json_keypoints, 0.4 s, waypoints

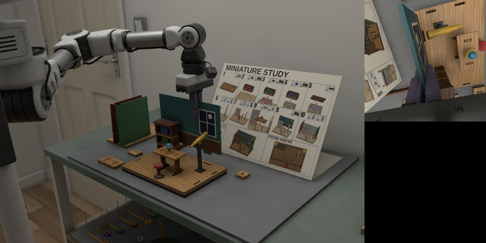R 697 -100 182, 0 0 -100, -100 -1 0, 4. Base. Camera -101 -873 543, 65 68 -33, 71 -71 -7
{"arm": {"points": [696.7, -100.0, 302.4, 708.4, -100.3, 182.4, 684.9, -100.5, 182.4]}, "base": [0.0, 0.0, 0.000]}

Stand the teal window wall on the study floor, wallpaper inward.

{"arm": {"points": [693.8, -100.9, 275.4, 703.6, -101.1, 155.4, 683.6, -101.3, 155.4]}, "base": [0.1, 0.0, 0.000]}
